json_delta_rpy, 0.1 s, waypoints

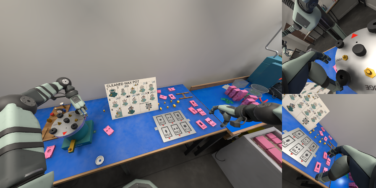R 444 -362 1077, 0 -2 -100, 98 17 0, 65, tips 13 1 105, 20 78 106, 6 78 106, -8 34 56. L 470 410 1008, 0 0 -100, 59 81 0, 70, tips 9 5 104, 20 -77 105, 5 -78 106, -9 -34 55. Base. Camera 140 9 1500, 74 6 -68, 8 -100 0

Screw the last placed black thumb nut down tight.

{"right": {"position": {"x": -1.4, "y": -2.0, "z": 0.0}, "rotation": {"roll": 0.1, "pitch": -0.1, "yaw": 0.0}, "grip": 0.81, "thumb": {"thumb_x": 0.1, "thumb_y": -0.1, "thumb_z": -0.1}, "index": {"index_x": 0.0, "index_y": 0.2, "index_z": 0.0}, "middle": {"middle_x": 0.0, "middle_y": 0.2, "middle_z": 0.0}, "ring": {"ring_x": 0.2, "ring_y": -0.2, "ring_z": -0.7}}, "left": {"position": {"x": -17.4, "y": -5.7, "z": -0.4}, "rotation": {"roll": -0.4, "pitch": 0.4, "yaw": 0.6}, "grip": 0.73, "thumb": {"thumb_x": 3.3, "thumb_y": -12.5, "thumb_z": 1.0}, "index": {"index_x": 0.0, "index_y": 0.5, "index_z": 0.0}, "middle": {"middle_x": 0.0, "middle_y": 0.2, "middle_z": 0.0}, "ring": {"ring_x": 0.0, "ring_y": 0.3, "ring_z": -0.4}}, "base": {"forward": -0.1, "left": -0.1, "turn_left": 0.0}}
